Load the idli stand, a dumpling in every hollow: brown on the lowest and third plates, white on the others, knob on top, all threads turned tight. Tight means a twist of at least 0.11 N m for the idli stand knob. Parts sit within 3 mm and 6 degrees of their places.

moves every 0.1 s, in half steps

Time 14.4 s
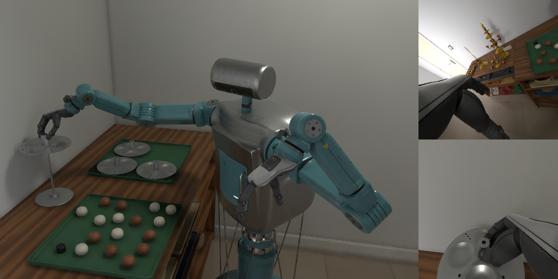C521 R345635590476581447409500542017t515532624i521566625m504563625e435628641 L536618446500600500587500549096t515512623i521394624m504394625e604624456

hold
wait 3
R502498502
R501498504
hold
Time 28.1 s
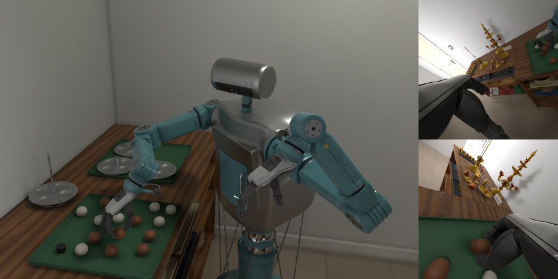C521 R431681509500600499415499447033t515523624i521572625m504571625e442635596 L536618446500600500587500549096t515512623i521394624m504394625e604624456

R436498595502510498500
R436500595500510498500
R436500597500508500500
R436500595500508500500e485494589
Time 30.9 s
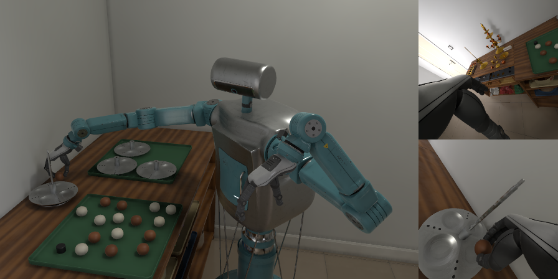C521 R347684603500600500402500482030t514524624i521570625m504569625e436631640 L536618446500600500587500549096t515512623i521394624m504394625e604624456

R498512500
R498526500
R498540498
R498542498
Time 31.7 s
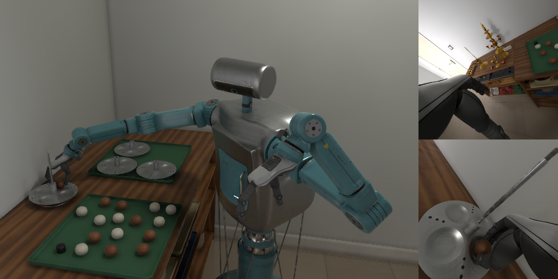C521 R346693603500600500402500482031t514523624i521570625m504569625e436636636 L536618446500600500587500549096t515512623i521394624m504394625e604624456

Rt500498500i500502500m500502500
R500494500t500498500i500503500m500503500e497490503
R500480500t500497500i500503500m500504500
R508456502500498500500t501495500i500505500m500506500
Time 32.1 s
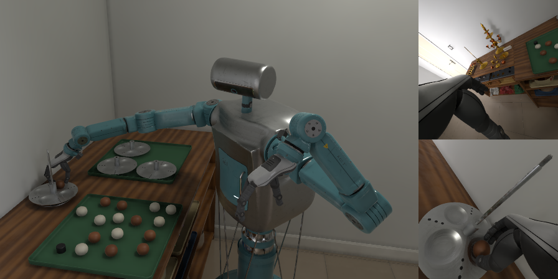C521 R347691602500600500402500482038t514520624i521573625m504573625e436634637 L536618446500600500587500549096t515512623i521394624m504394625e604624456

R525436506500492500500t501496500
R551436509500484500500
R581460512500474500500
R602486500498468498500
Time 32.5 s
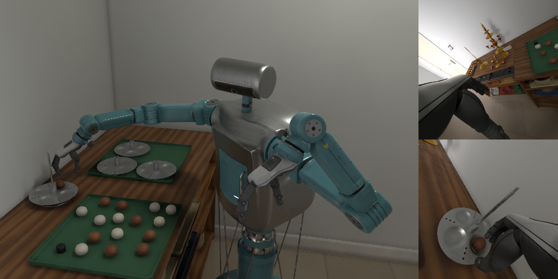C521 R359680604499600500405499468044t515517624i521576625m504577625e439630653 L536618446500600500587500549096t515512623i521394624m504394625e604624456

R609502481498464498500
R603510461500464498500
R599514450500464498500e519496535
R596516443500464498500e512496521
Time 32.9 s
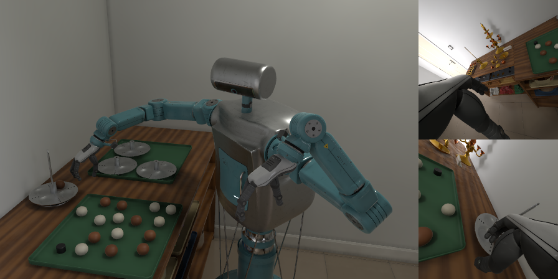C521 R380682596499600500416500445045t515517624i521577625m504577625e445630666 L536618446500600500587500549096t515512623i521394624m504394625e604624456

R593516439498466498500
R587518437498468498500
R583518438498468498500
R569514447500472498500
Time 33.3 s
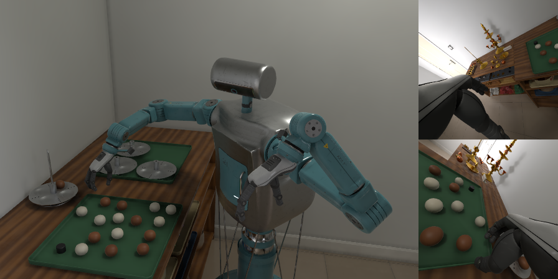C521 R398685583500600500431500427045t515517624i521577625m504577625e446631667 L536618446500600500587500549096t515512623i521394624m504394625e604624456

R549508464500482500500
R527504479500490500500
R512504492
R502502498
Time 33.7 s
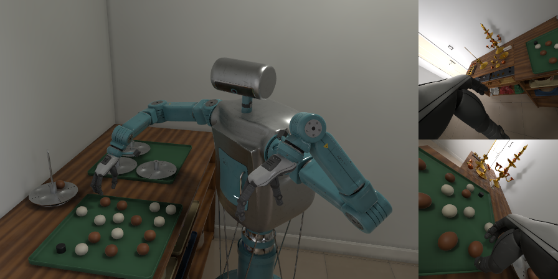C521 R403686579500600500436500423045t515517624i521577625m504577625e445632666 L536618446500600500587500549096t515512623i521394624m504394625e604624456

hold
hold
R497508495
R492520492
R490538490
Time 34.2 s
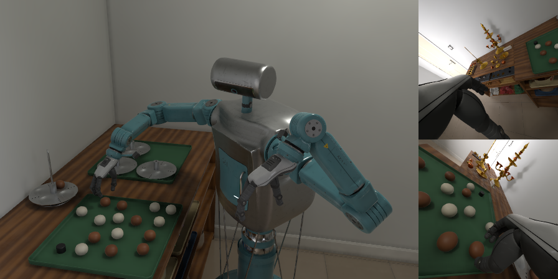C521 R403688578500600500436500423045t515517624i521577625m504577625e445633664 L536618446500600500587500549096t515512623i521394624m504394625e604624456

R490548490t500503500i500497500m500498500
R495544493t500505500i500495500m500495500
R498532498i500495500
R500516500t500504500i500495500m500495500
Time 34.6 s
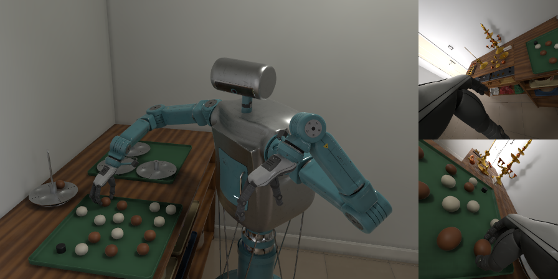C521 R401696577500600500436500423037t515521624i521573626m504573625e445637662 L536618446500600500587500549096t515512623i521394624m504394625e604624456

Rt500499500i500499500m500495500
hold
R500500500t500501500i500498499m500501500
R500486500t501506500i500496499m500501500e498488502
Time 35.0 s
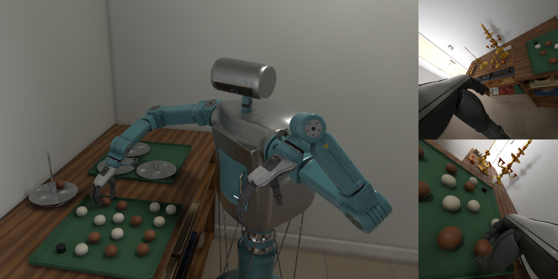C521 R401697577500600500436500423036t515519624i521572625m504570625e445637662 L536618446500600500587500549096t515512623i521394624m504394625e604624456

R500468502t500505500
R491440512500502500500i500497500m500499500
R478420524500504500500
R462416543500508500500
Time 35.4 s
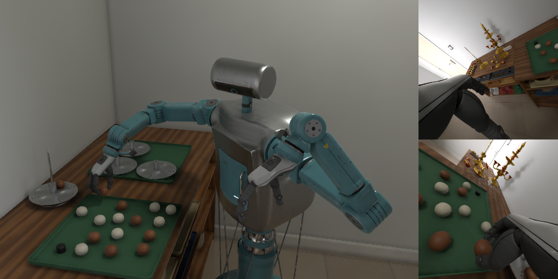C521 R398684580500600500434500425035t515521624i521571626m504571625e445632664 L536618446500600500587500549096t515512623i521394624m504394625e604624456

R448428560500512500500
R439442573500514498500t501504499i500496499m500498499
R434450578500516500500
R431454579500516500500
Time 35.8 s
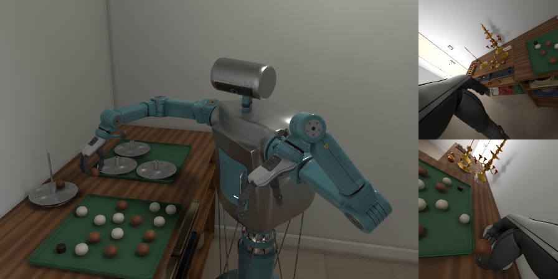C521 R387673594500600500428500431034t515521624i521570625m504570625e447627669 L536618446500600500587500549096t515512623i521394624m504394625e604624456

R433456582500516500500
R435456582500516500500
R437456582500516500500e501480504
R441454583500518500500t500505500
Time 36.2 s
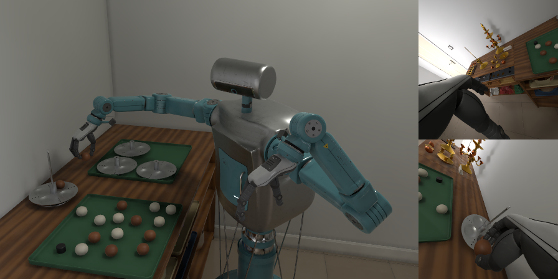C521 R372662613501600499419500441033t515521624i521570625m504569625e448624671 L536618446500600500587500549096t515512623i521394624m504394625e604624456

R446452587502518502500t500506499m500499500
R452454590502518500500
R457452593502518500500t500505499
R465452595500520500500i500496499
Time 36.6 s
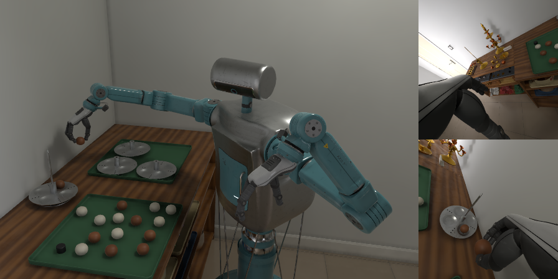C521 R362652632501600500412500452032t515522624i521570625m504570625e447621671 L536618446500600500587500549096t515512623i521394624m504394625e604624456

R474450599500520502500
R484452601502520500500
R492450601502520500500
R503454597502520500500
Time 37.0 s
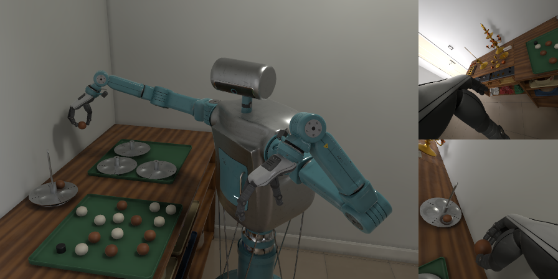C521 R360642653500600499406500465032t515523624i521570625m504569625e448617672 L536618446500600500587500549096t515512623i521394624m504394625e604624456

R513458589500520500500
R516468569500516500500
R511480541502510500500
R506490520502504500500
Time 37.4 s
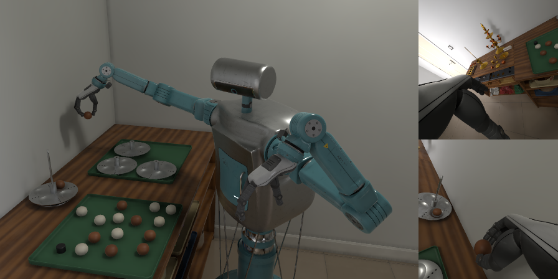C521 R362636666500600500403500475032t515523624i521570625m504569625e451615675 L536618446500600500587500549096t515512623i521394624m504394625e604624456

hold
hold
hold
B500499504
B499496516
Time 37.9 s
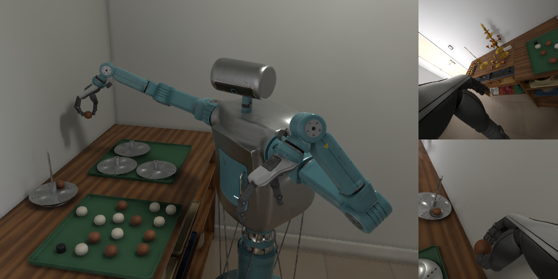C521 R362636665500600500403500474032t515523624i521570625m504569625e451615675 L536618446500600500587500550096t515512623i521394624m504394625e605624456

B498492533
B498488548
B498486559
B497484565
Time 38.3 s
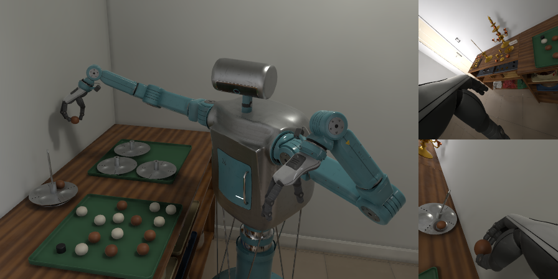C521 R352636643500600500408500462032t515523624i521570625m504569625e438615664 L553618449500600500579500561096t515512623i521394624m504394625e620624468

R500500500 B497484565
B498485561
B498488551
B498491538
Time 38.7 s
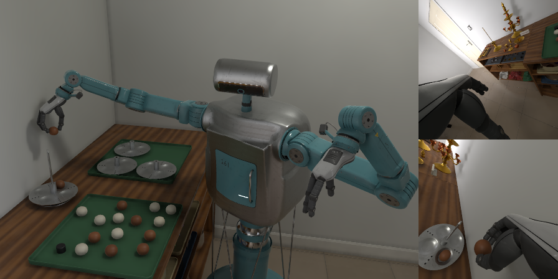C521 R342636610500600500416500445032t515523624i521570625m504569625e423615647 L576618456500600500567500574096t515512623i521394624m504394625e638624487

B499495521
hold
hold
hold
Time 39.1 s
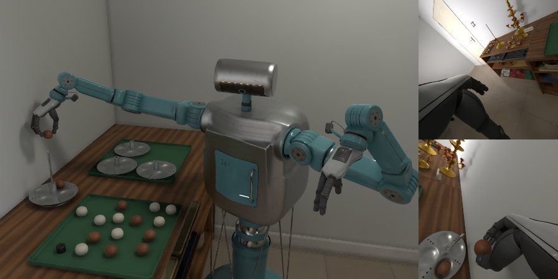C521 R341636603500600500418500442032t515523624i521570625m504569625e421615643 L580618458500600500564500577096t515512623i521394624m504394625e641624491

hold
hold
hold
R498508508
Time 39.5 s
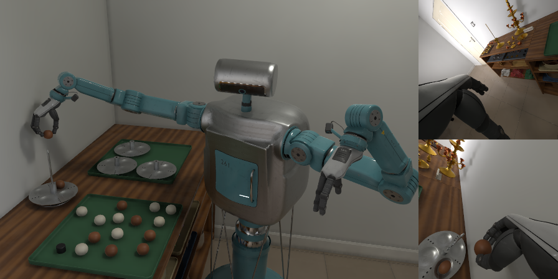C521 R341636603500600500418500442032t515523624i521570625m504569625e421615643 L580618458500600500564500577096t515512623i521394624m504394625e641624491

R497522516
R490552508
R483580492
R481598475
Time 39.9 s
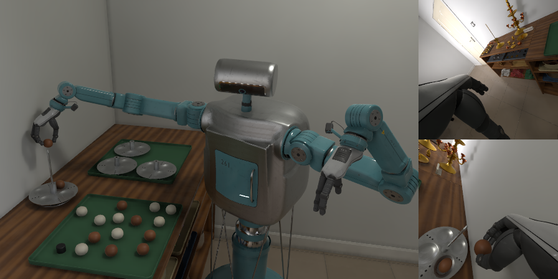C521 R339649604500600500418500442032t515523624i521570625m504569625e421618644 L580618458500600500564500577096t515512623i521394624m504394625e641624491

R478604469
R477604464
R478602462
R479598463
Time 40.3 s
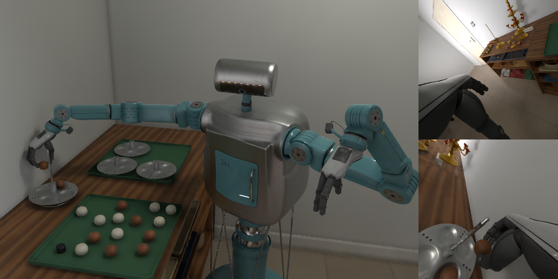C521 R334671596501600500418500442032t515523624i521570625m504569625e419624638 L580618458500600500564500577096t515512623i521394624m504394625e641624491

R481590465
R485568474
R491542484
R495518493
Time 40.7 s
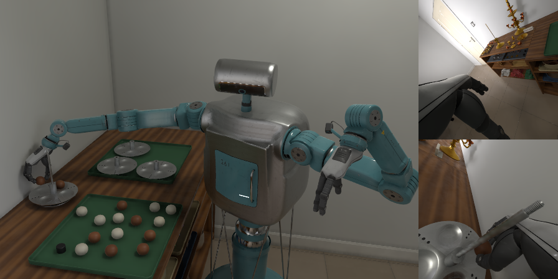C521 R332683591500600500418500442032t515523624i521570625m504569625e418630628 L580618458500600500564500577096t515512623i521394624m504394625e641624491

R498506498
hold
hold
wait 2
Re502508500
